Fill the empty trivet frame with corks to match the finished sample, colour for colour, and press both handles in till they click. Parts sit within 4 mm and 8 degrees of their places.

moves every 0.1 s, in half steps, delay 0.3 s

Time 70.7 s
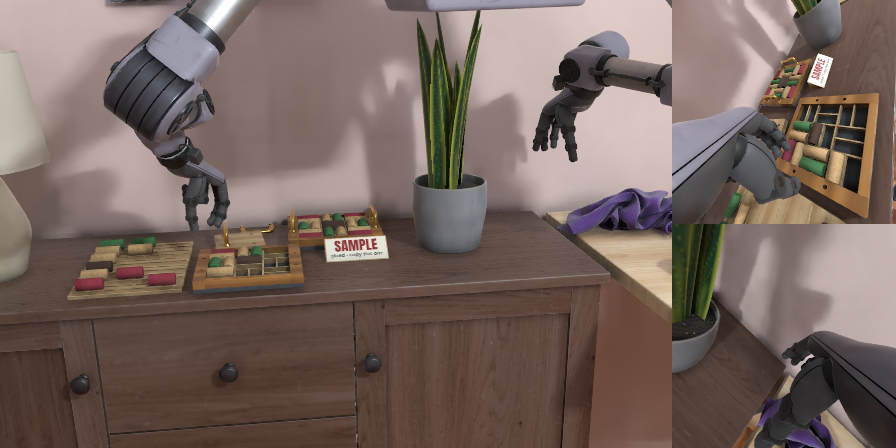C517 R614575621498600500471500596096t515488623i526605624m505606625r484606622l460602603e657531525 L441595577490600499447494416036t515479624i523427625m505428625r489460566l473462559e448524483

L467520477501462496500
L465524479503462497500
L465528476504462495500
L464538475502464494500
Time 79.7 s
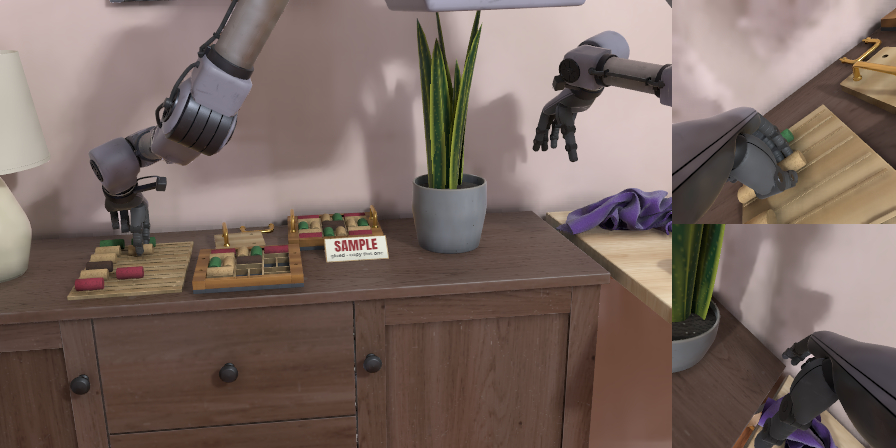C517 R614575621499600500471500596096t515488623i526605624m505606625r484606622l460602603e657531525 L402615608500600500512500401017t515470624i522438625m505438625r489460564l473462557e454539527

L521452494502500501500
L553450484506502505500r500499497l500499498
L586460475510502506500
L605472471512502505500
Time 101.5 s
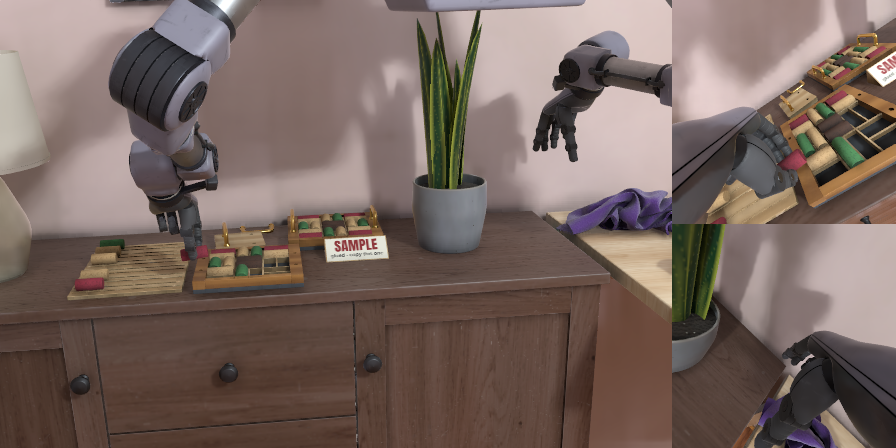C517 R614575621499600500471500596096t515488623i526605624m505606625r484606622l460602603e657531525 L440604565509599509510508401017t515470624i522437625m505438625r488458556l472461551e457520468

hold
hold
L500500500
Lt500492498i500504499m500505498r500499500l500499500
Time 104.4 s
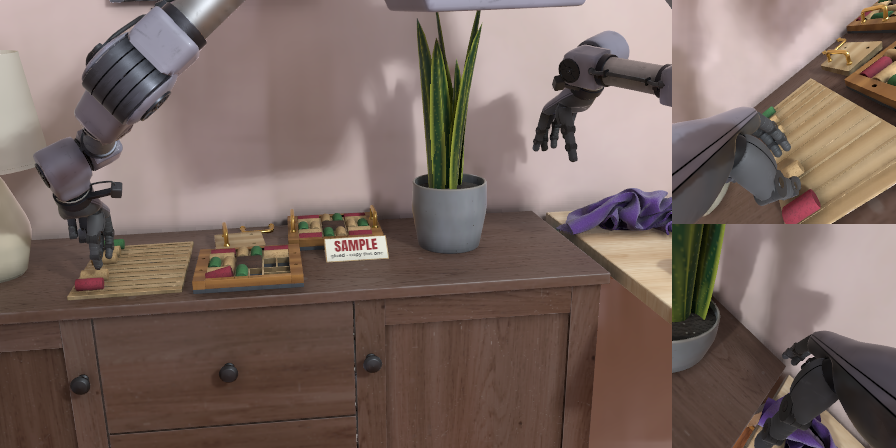C517 R614575621499600500471500596096t515488623i526605624m505606625r484606622l460602603e657531525 L392609573500600500508500400037t515479624i523428625m505427625r489460566l473462559e439522495

hold
L501516496500498500500i500501500
L501530496t500496500i500504500m500504500
L503528497500498500500
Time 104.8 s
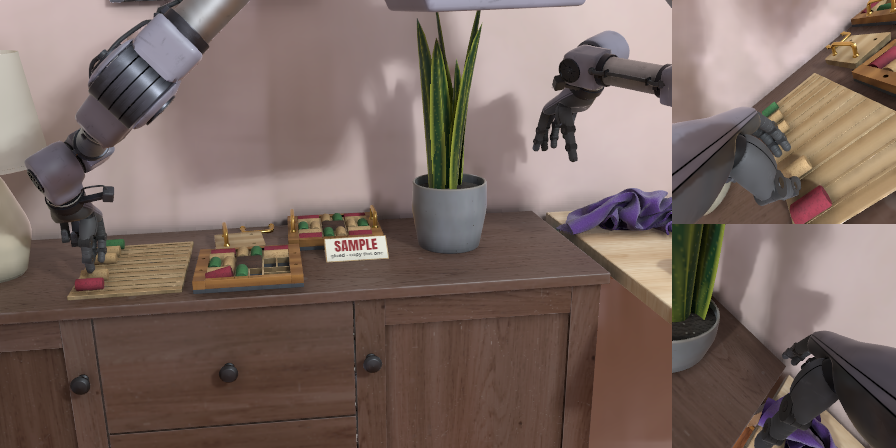C517 R614575621499600500471500596096t515488623i526605624m505606625r484606622l460602603e657531525 L390610573500600500508500400037t515479624i523428625m505427625r489460566l473462559e439523496

L500514500i500504500m500504500
Lt500497500i500504500m500504500
Li500504500
Lt500497500i500504500m500504500
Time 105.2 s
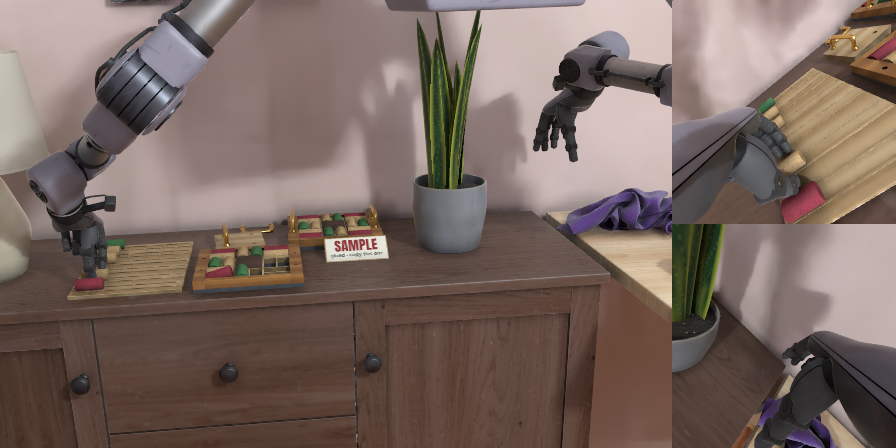C517 R614575621499600500471500596096t515488623i526605624m505606625r484606622l460602603e657531525 L390614572500600500509500400031t515476624i522431625m505430625r489460566l473462559e441525499

Lt500497500i500504500m500504500
Lt500497500i500504500m500504500
Lt500497500i500504500m500504500
Lt500501500i500499500m500504500
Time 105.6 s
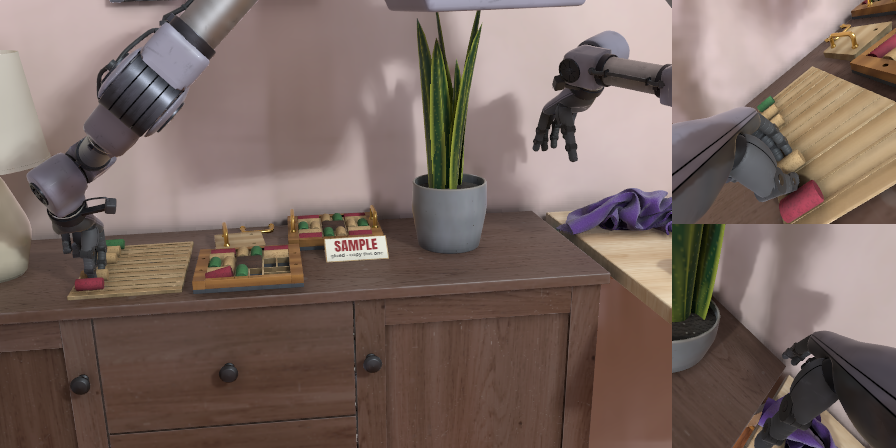C517 R614575621499600500471500596096t515488623i526605624m505606625r484606622l460602603e657531525 L390615572500600500509500400024t515474624i522435625m505435625r489460566l473462559e441526499

Lt500498500i500501500m500500499
L500498497t500493499i500503499m500501499r500500498l500500499
L501492498t501488497i500506498m500503498r500500497l500500497
L504470498500502500500m500504498r500500497
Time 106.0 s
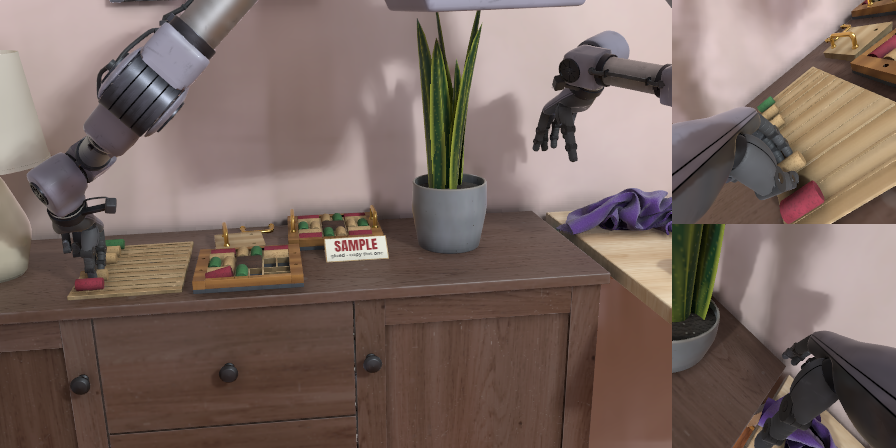C517 R614575621499600500471500596096t515488623i526605624m505606625r484606622l460602603e657531525 L390614572500600500509500400020t515473624i522437625m505439625r489460566l473462559e441526499

L511448499499506502500i499507498m500506498r500500497l500500498
L525440498499518504500r500500497l500500498
L544446498499530504500r500500497l500500498
L557458498497536503500r500500497l500500498
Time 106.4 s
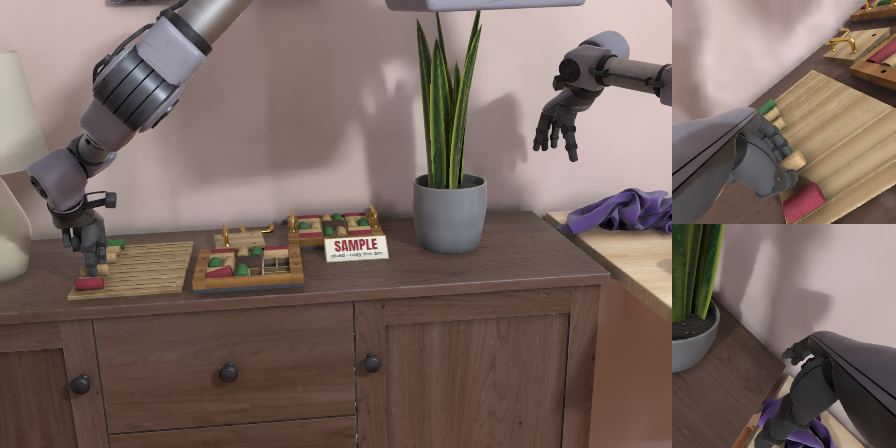C517 R614575621499600500471500596096t515488623i526605624m505606625r484606622l460602603e657531525 L391610572500600500508500400017t515470624i522438625m505438624r489460563l473462556e440524497

L558468496497538503500
L558476496499538504500t501489498m500504499r500499498l500499498
L559480495499540504500
L562486494499538504500
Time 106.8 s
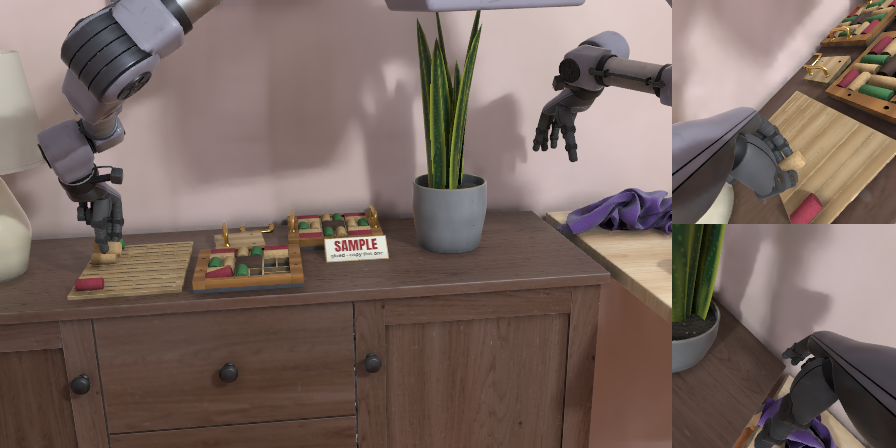C517 R614575621499600500471500596096t515488623i526605624m505606625r484606622l460602603e657531525 L401599571495600499484498401017t515471624i522439625m505439624r489460559l473462554e434511487

L566488496499538504500t501489497m500505498r500499499l500499498
L569490495496540505500
L569494495496540505500
L570498494499538504500r500499499l500499500
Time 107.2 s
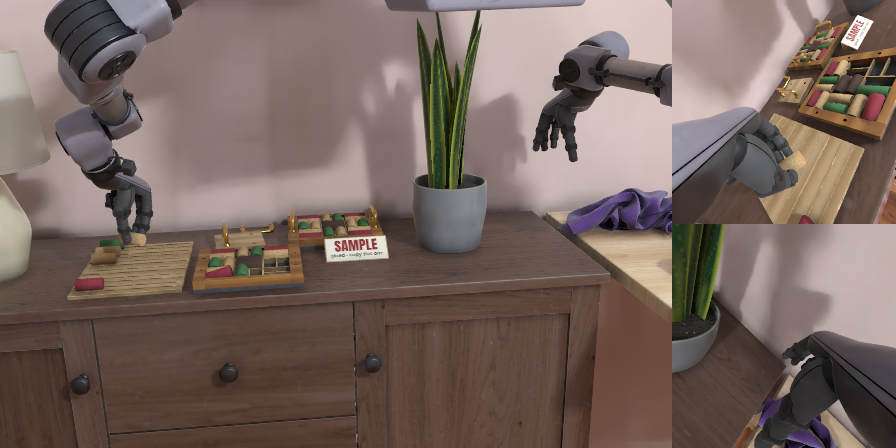C517 R614575621499600500471500596096t515488623i526605624m505606625r484606622l460602603e657531525 L412596571491600500461496408017t515470624i522439625m505439625r488459557l473461552e432506485

L573500493499538504500
L570502494498538506500
L572504495498538506500
L572508495498538506500
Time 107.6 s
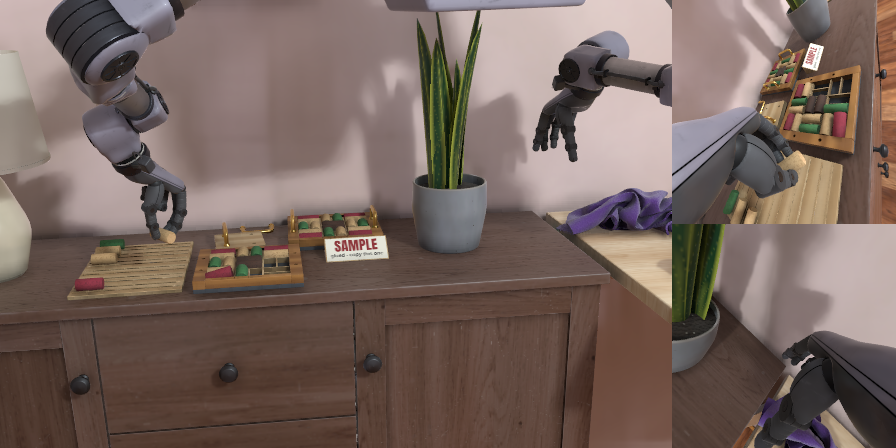C517 R614575621499600500471500596096t515488623i526605624m505606625r484606622l460602603e657531525 L427595570487599501438493422017t515470624i522439625m505439625r488458556l472460551e433507483

L569512495496538505500
L566514496496538505500
L565516494499538504500
L564520496499538504500
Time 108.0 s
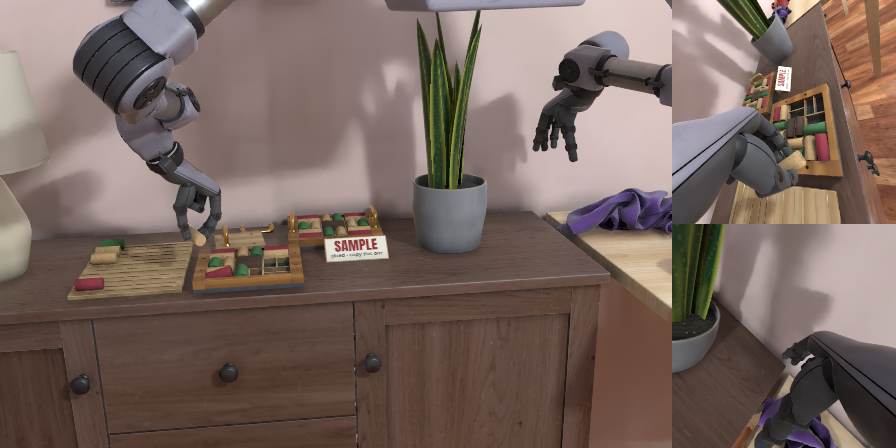C517 R614575621499600500471500596096t515488623i526605624m505606625r484606622l460602603e657531525 L441596569483599504419488442017t515470624i522439625m505439625r488457556l472460551e440515481

L559526495498538506500
L564536496498538506500
L565546494498536506500
L548548496496526505500
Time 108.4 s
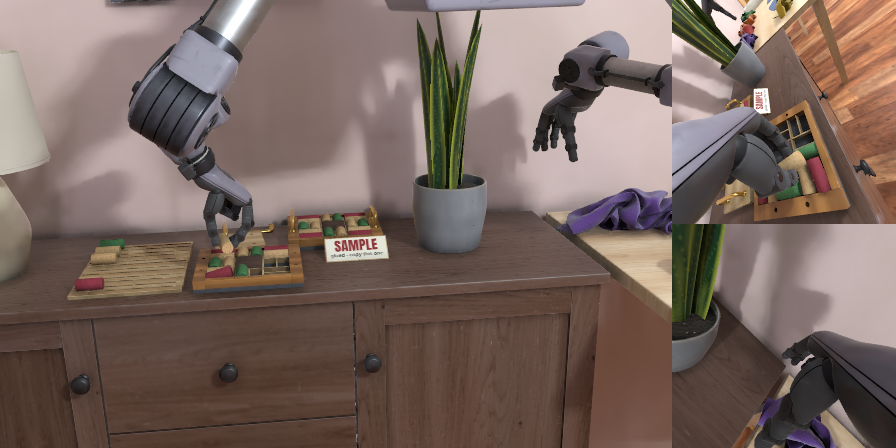C517 R614575621499600500471500596096t515488623i526605624m505606625r484606622l460602603e657531525 L454600568481598507407485467017t515470624i522439625m505439625r488457556l472460551e454530482

L524542496497514503500
L506526499
hold
hold
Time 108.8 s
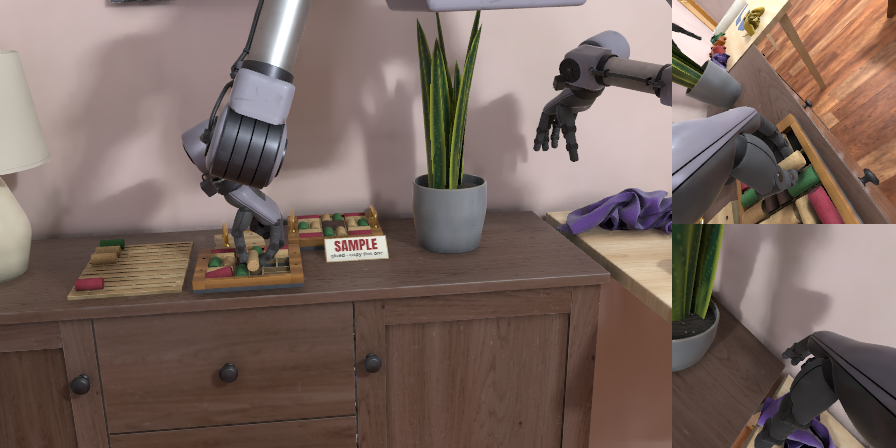C517 R614575621499600500471500596096t515488623i526605624m505606625r484606622l460602603e657531525 L465609568480597510403481488017t515470624i522439625m505439625r488457556l472460551e475543488

hold
L500504497498502499500t501494498i500503499m500502499
L501506496496502499500t499500500i500501500m500501500
L500506497488502498500t500501500i500499500m500499500
L500506500484500497500
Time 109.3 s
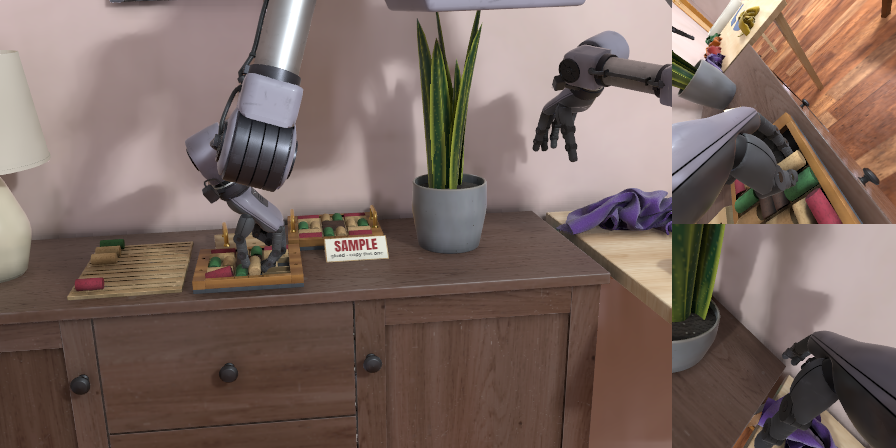C517 R614575621499600500471500596096t515488623i526605624m505606625r484606622l460602603e657531525 L466611567479597510403480489017t515470624i522439625m505439625r488457556l472460551e478544490

L499506502484500497500t502501500i500499499m500499499
L499506502486498498500t501502501i500499500
L500504500t501506500i501494500m500495500
L498500499t501510500i501491500m500491500r500502505l500501504
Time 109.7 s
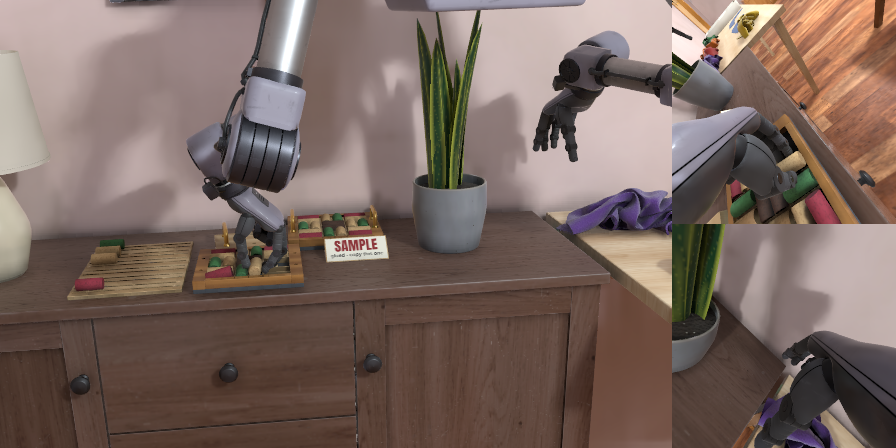C517 R614575621499600500471500596096t515488623i526605624m505606625r484606622l460602603e657531525 L466611567480598504402480492019t514471624i522437625m505437625r488457556l472460551e479546493

L495482496498496499500t501511500r500501505
L493464496501488498500t501509500m500496500r500501505l500501505
L490464499503476497500t500501500r500501505l500501504
L490480497503466497500t499497500r500501505l500501504
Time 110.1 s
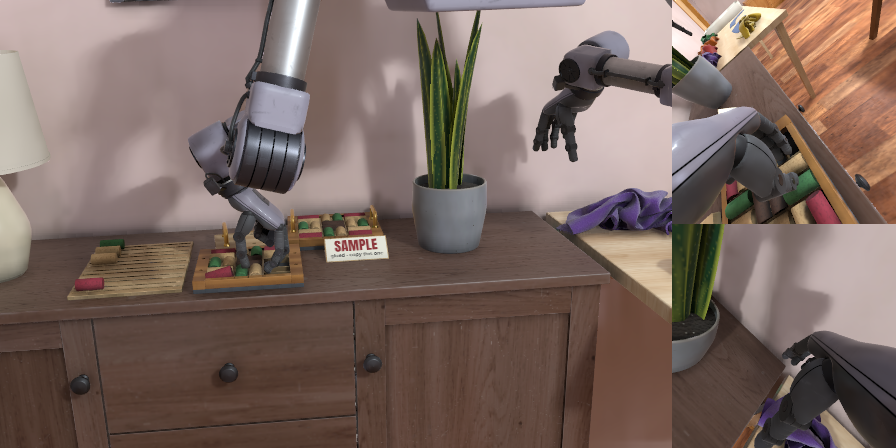C517 R614575621499600500471500596096t515488623i526605624m505606625r484606622l460602603e657531525 L466611567481598498402481493033t515478624i523430625m505430625r488459559l472461553e480547496

L491490498504462495500
L491494498505460497500t500497500l500501501
L490494499505460497500
L488494498504460498500
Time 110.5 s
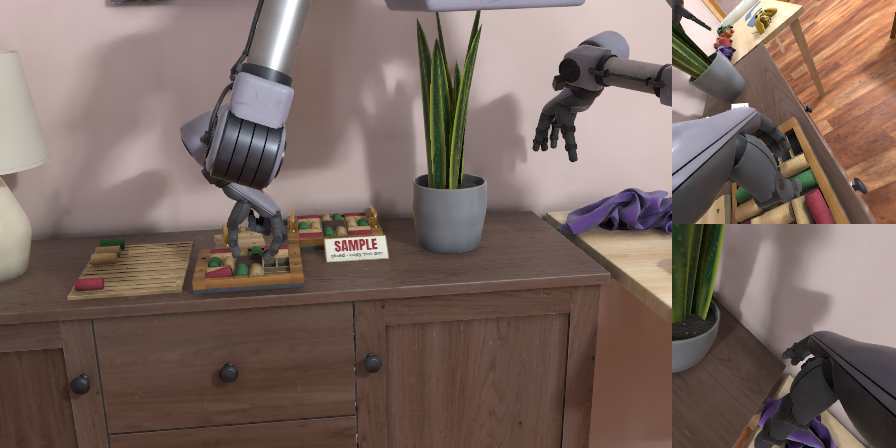C517 R614575621499600500471500596096t515488623i526605624m505606625r484606622l460602603e657531525 L464605567482598496404482478039t515481624i523428625m505428625r489460564l473462558e474544491

L490496497504462498500
L490496497505462497500
L490498497505460497500
L487498497505460497500
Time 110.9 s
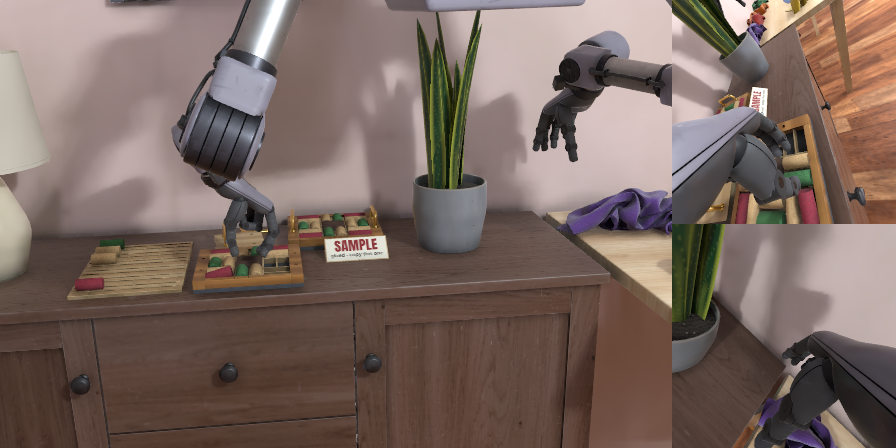C517 R614575621499600500471500596096t515488623i526605624m505606625r484606622l460602603e657531525 L462604566485599495414485451036t515479624i523428625m505428625r489460566l473463559e468538484

L488498498504462498500
L488498498504462498500
L488498498505460497500
L488500495505460497500
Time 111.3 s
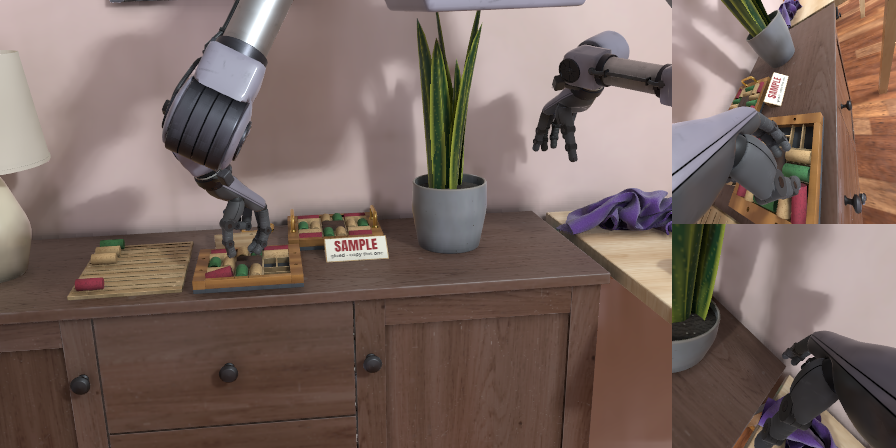C517 R614575621499600500471500596096t515488623i526605624m505606625r484606622l460602603e657531525 L460603566489599494431488429036t515479624i523428625m505428625r489460566l473463559e465533477

L487500497504462498500
L488502498504462498500
L490502497504460498500
L488502495504460498500
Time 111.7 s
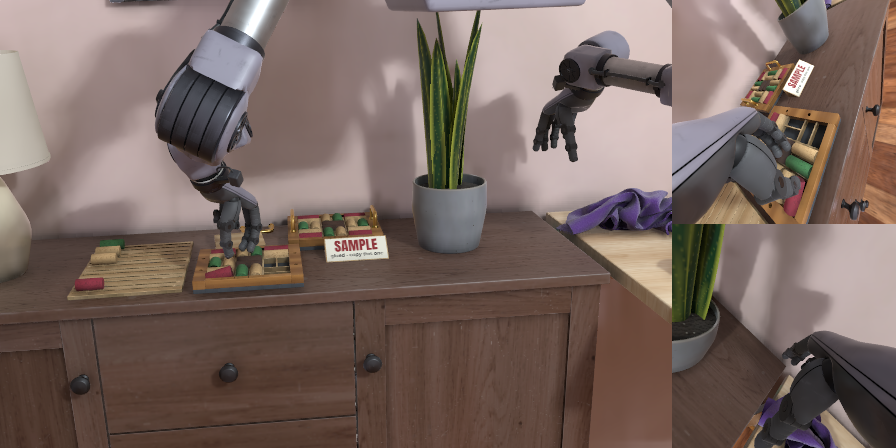C517 R614575621499600500471500596096t515488623i526605624m505606625r484606622l460602603e657531525 L458603565493600495457492410036t515479624i523428625m505428625r489460566l473463559e466529471

L488502495504462498500
L487504497504460498500
L488504498504460498500
L490504497504462498500
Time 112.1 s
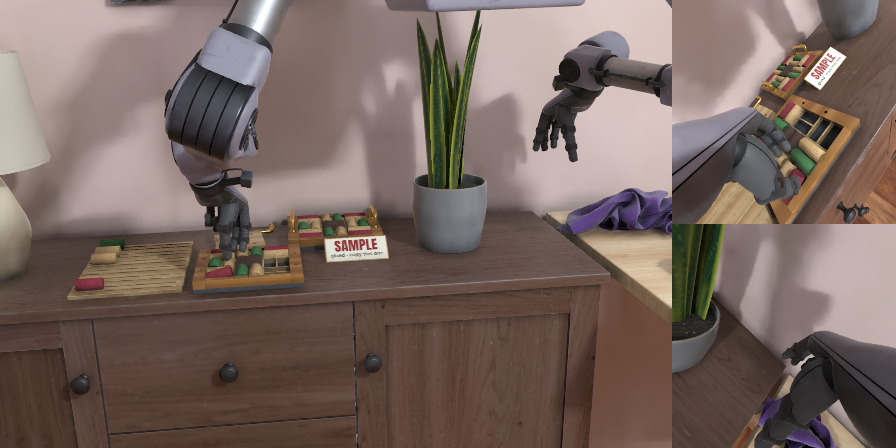C517 R614575621499600500471500596096t515488623i526605624m505606625r484606622l460602603e657531525 L456603565496600496480495402036t515479624i523428625m505428625r489460566l473463559e469529469

L487506497504464498500
L485508496503466500500
L488506498503474500500
L496504499503486500500
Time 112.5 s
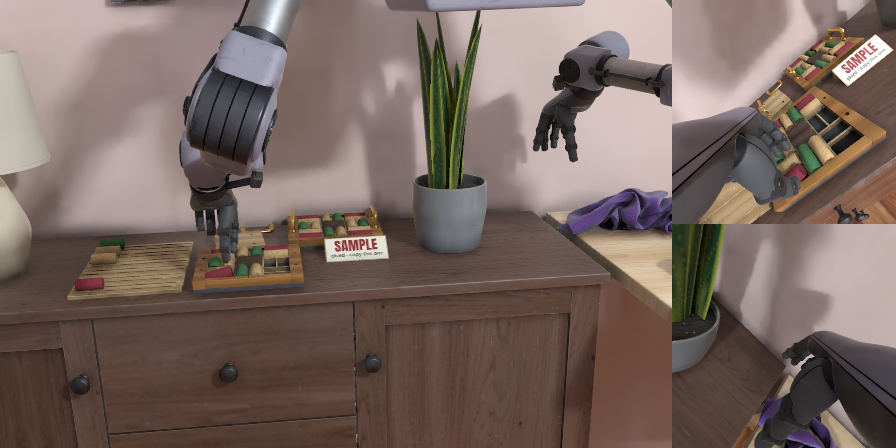C517 R614575621499600500471500596096t515488623i526605624m505606625r484606622l460602603e657531525 L453604564499600498508498400036t515479624i523428625m505428625r489460566l473463559e475530467

L497502500500494500500
L498500499
hold
hold
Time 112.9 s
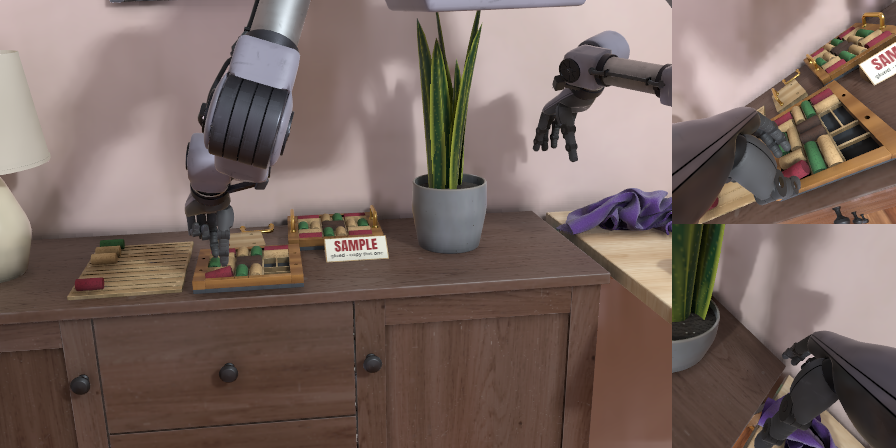C517 R614575621499600500471500596096t515488623i526605624m505606625r484606622l460602603e657531525 L451605564500600500526500403036t515479624i523428625m505428625r489460566l473463559e479531467

hold
Lt500504501i501495502m500504498
Lt499514502i501485503m500516488
Lt500525501i502478501m500528468
Lt500526498i502477498m500522459
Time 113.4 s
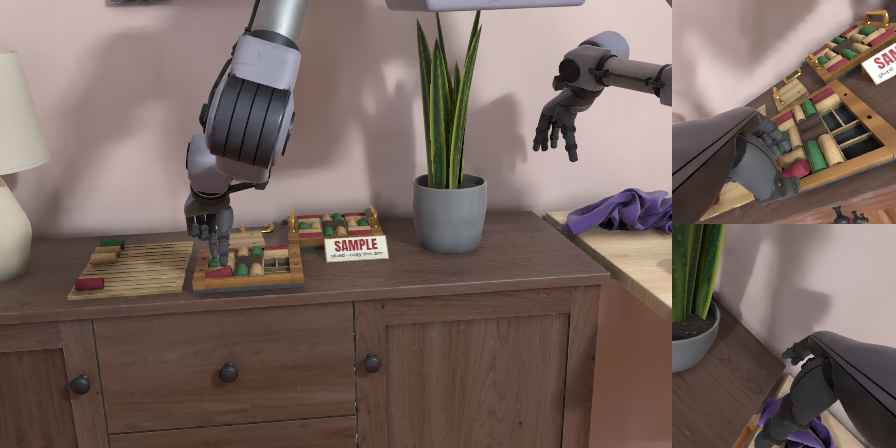C517 R614575621499600500471500596096t515488623i526605624m505606625r484606622l460602603e657531525 L451605563500600499527499404036t515479624i523428625m505428625r489460566l473463559e480531467

Lt501519497i502483497m500510466
Lm500502485
Lm500501494
Lm500500497
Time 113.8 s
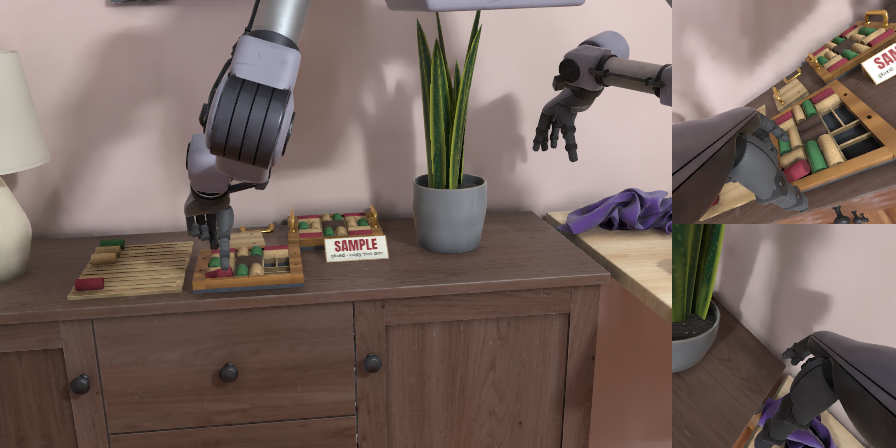C517 R614575621499600500471500596096t515488623i526605624m505606625r484606622l460602603e657531525 L451605563500600499527499404062t515505625i525401626m505456586r489460566l473463559e480531467

Lt500495501i500501500
Lt500491501i500505501
Lt499489501i499508501
Lt499489499i499509500
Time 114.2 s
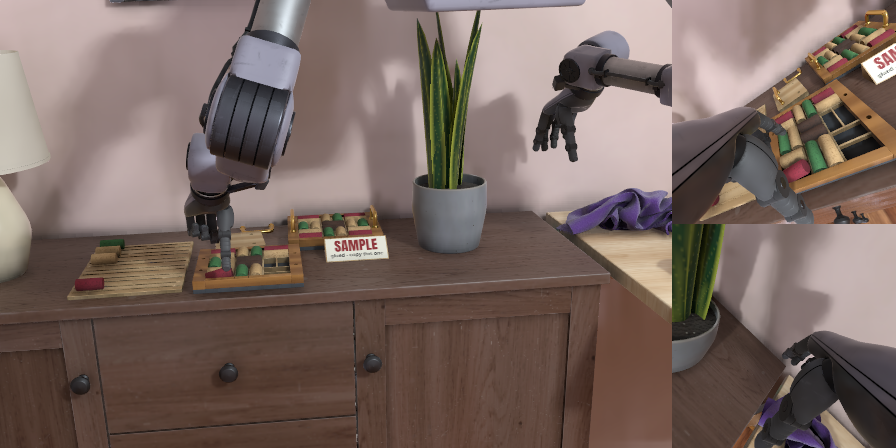C517 R614575621499600500471500596096t515488623i526605624m505606625r484606622l460602603e657531525 L451605563500600499527499404071t515512623i526395625m505457576r489460566l473463559e480531467

L500502500t500489494i499510500
L500504500t500489489i499510495
L500504500t500490486i499510491
L500504500t500491489i499509487
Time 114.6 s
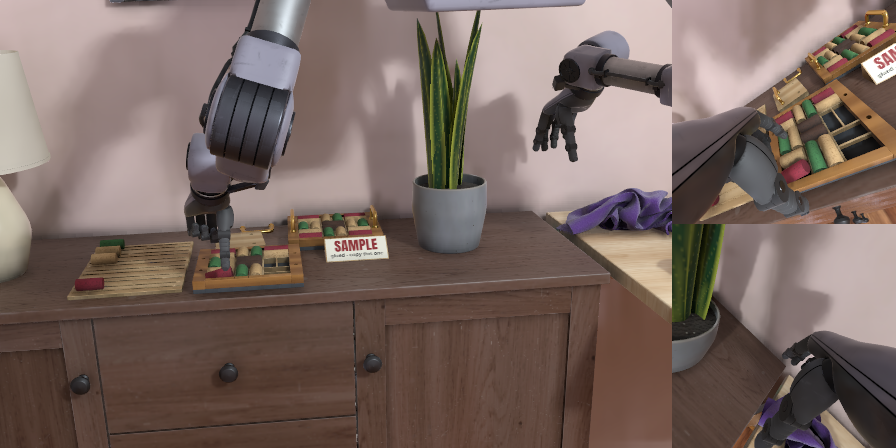C517 R614575621499600500471500596096t515488623i526605624m505606625r484606622l460602603e657531525 L451605563500600499527499404051t515497624i525406626m505457575r489460566l473463559e480532467

L500504500t500491495i499509489
L500504500t500491498i499509493
L500504500t500496500i499510498
L500504500t501496500i500503500
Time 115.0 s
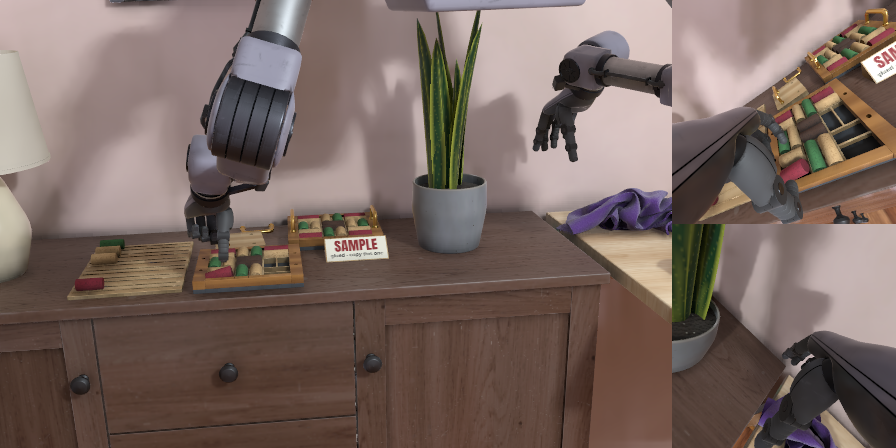C517 R614575621499600500471500596096t515488623i526605624m505606625r484606622l460602603e657531525 L451606563500600499527499404032t515485610i524419616m505457575r489460566l473463559e480532467

L500504500i500503500
L500504500t500500499i500502499m500500499
L500504500t500499499i500505498m500500497r500500498l500500498
L500504500t500501500i500501500m500500499r500500501l500500501
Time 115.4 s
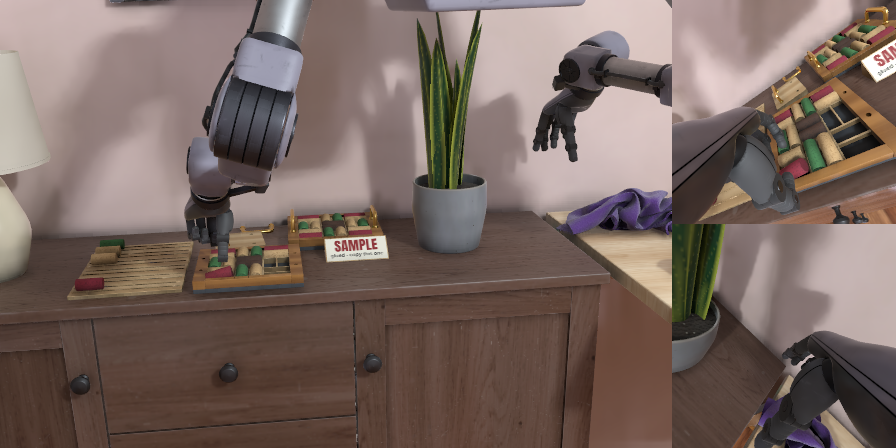C517 R614575621499600500471500596096t515488623i526605624m505606625r484606622l460602603e657531525 L451607563500600499527499404020t515478609i523430610m505457575r489460566l473463559e480532467

L500504500i500501500m500500501r500500501l500500501
L500504500t500500501i500499501
L500504500t500499500
L500504500
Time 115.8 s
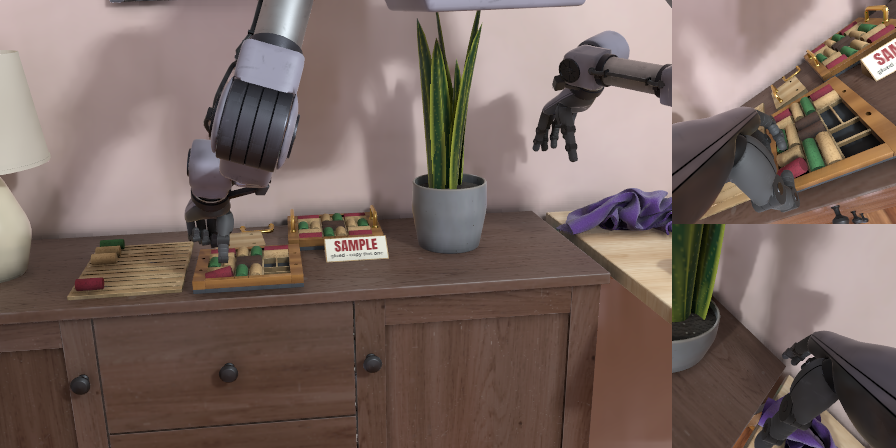C517 R614575621499600500471500596096t515488623i526605624m505606625r484606622l460602603e657531525 L451608564500600499527499404016t516476608i523433609m505457573r489460565l473463558e481533468

L500506500
L500514500
L500522500
L502526501
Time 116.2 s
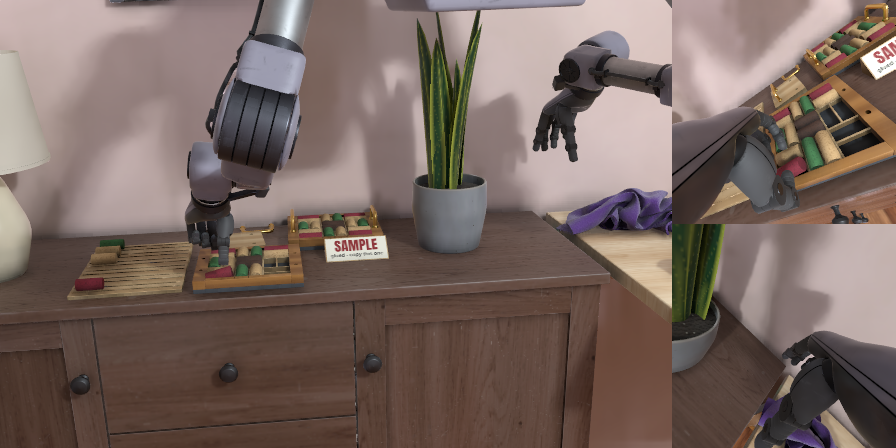C517 R614575621499600500471500596096t515488623i526605624m505606625r484606622l460602603e657531525 L451609563500600499527499404017t516476608i523432610m505457574r489460566l473463560e481533468

L502522501
L500516500
L498512499
hold
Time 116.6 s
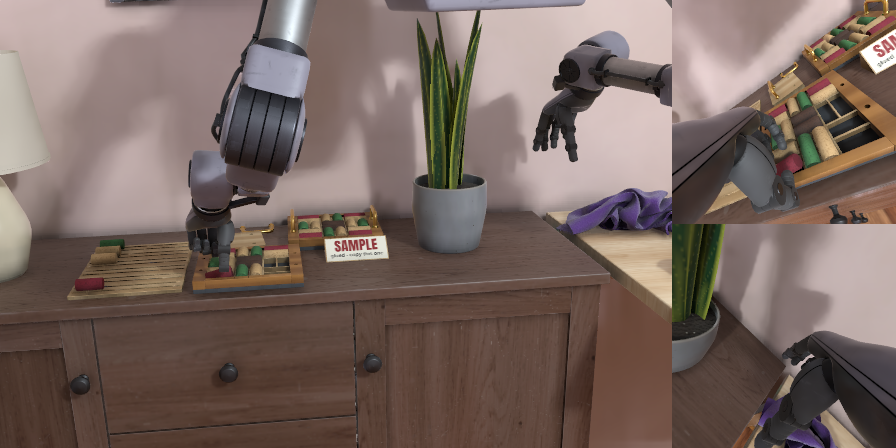C517 R614575621499600500471500596096t515488623i526605624m505606625r484606622l460602603e657531525 L451612564500600499527499404017t516476608i523432610m505457574r489460566l473463560e483535470

L500506497500500500500
Li500498501
Li500497502
L501504498i500498502
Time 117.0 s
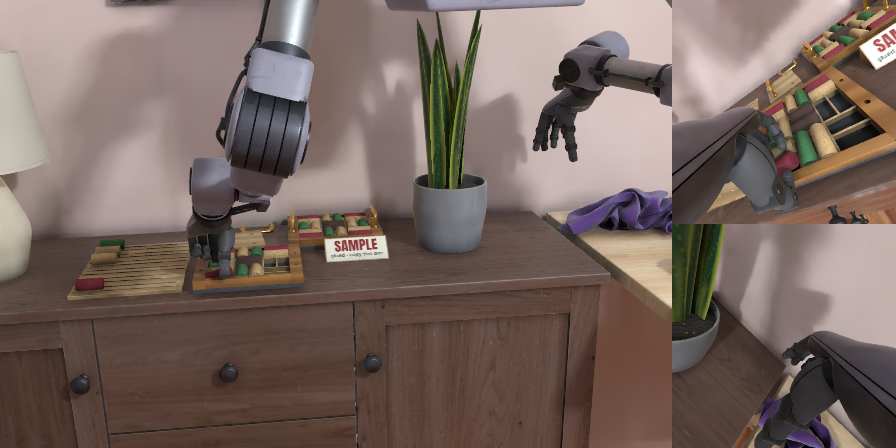C517 R614575621499600500471500596096t515488623i526605624m505606625r484606622l460602603e657531525 L451615564500600500527500404016t516476608i523433608m505457574r489460566l473463560e484536471

Lt500496500i500503502
Lt500495500
Li500504501
Li500504501
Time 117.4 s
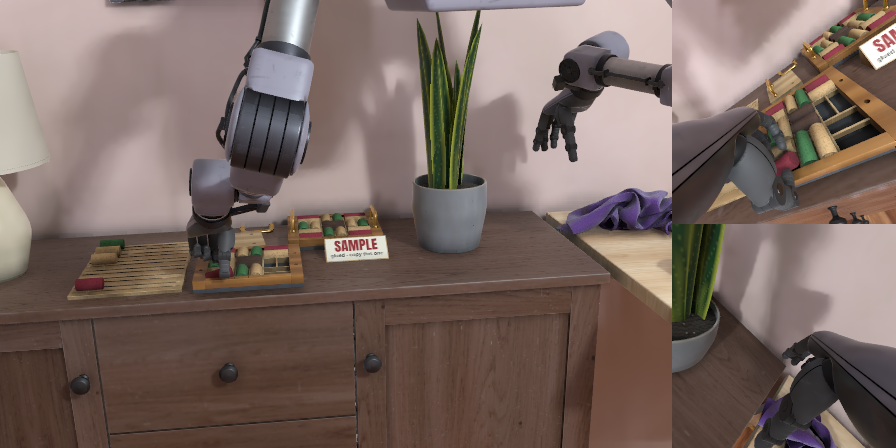C517 R614575621499600500471500596096t515488623i526605624m505606625r484606622l460602603e657531525 L451615564500600500527500404016t516475608i523433608m505457574r489460566l473463560e484536470

Lt500498500i500504501
Lt500498500i500504501
Lt500501500i500501500
Lt500498498i500502498m500500498r500500498l500500499
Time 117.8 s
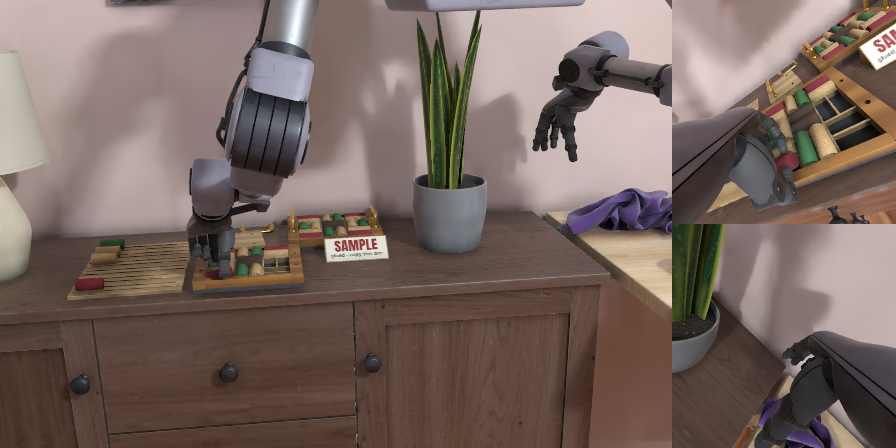C517 R614575621499600500471500596096t515488623i526605624m505606625r484606622l460602603e657531525 L451615564500600500527500404009t516471608i522438609m505457574r489460566l473463560e484536470

Lt500497498i500503498m500500497r500500497l500500497
Lt500495498i499504499m500500497r500500497
L501498498m500500497r500500497l500500497
L501496498m500500497r500500497l500500498
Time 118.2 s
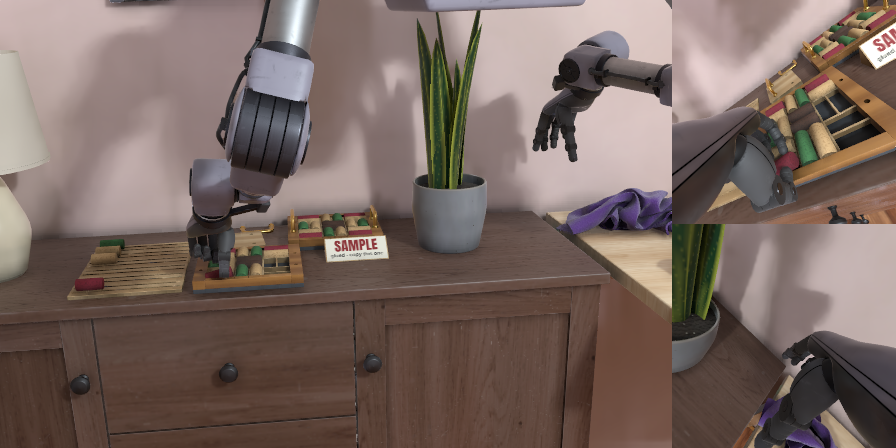C517 R614575621499600500471500596096t515488623i526605624m505606625r484606622l460602603e657531525 L451615564500600500527500404008t516471608i522440609m505456574r489460566l473463559e484536470

L500492500500500503500m500500497r500500497l500500498
L500488500499500507500m500500497r500500497l500500498
L501490498498500514500
L503496500499500523500t501496499m500500497r500499498l500499498
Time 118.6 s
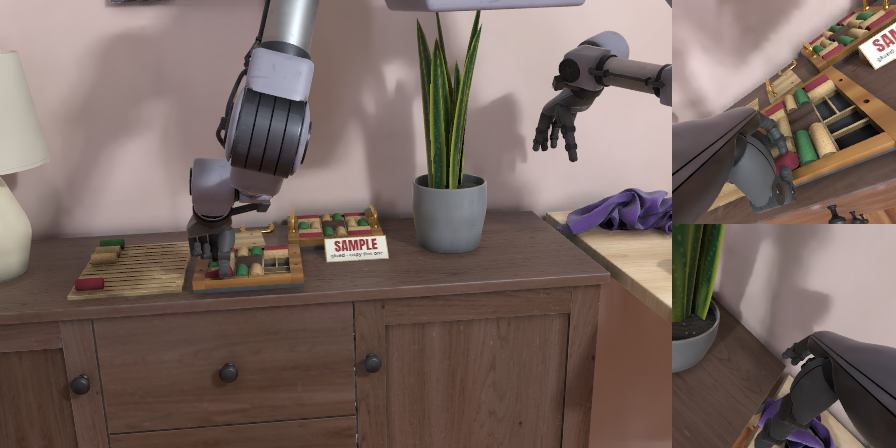C517 R614575621499600500471500596096t515488623i526605624m505606625r484606622l460602603e657531525 L451615564500600500527500404008t515471608i522440610m505456570r489460562l473463556e484536470

L502500501498500524500
L500502500499500520500
L497504500500500513500
L498508499499500507500m500499499r500499499l500499499
